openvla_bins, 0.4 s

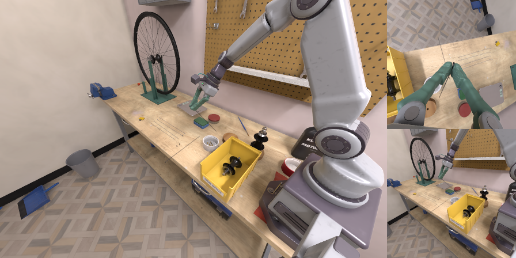R 0 -98 578, -54 68 50, -30 -71 63, 0. Camera 558, 0 -78 -62

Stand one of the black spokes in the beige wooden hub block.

194 94 143 105 118 170 0
